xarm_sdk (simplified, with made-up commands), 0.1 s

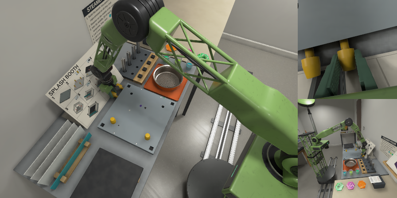R 925 103 14, -12 -3 -99, -24 97 0, 29. Base. Camera 372 441 938, 33 -42 -84, -77 -64 2
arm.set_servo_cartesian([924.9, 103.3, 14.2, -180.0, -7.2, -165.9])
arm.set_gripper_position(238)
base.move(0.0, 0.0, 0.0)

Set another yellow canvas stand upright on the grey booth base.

arm.set_servo_cartesian([925.7, 103.9, 22.2, -180.0, -7.2, -165.9])
arm.set_gripper_position(0)
base.move(0.0, 0.2, 0.0)
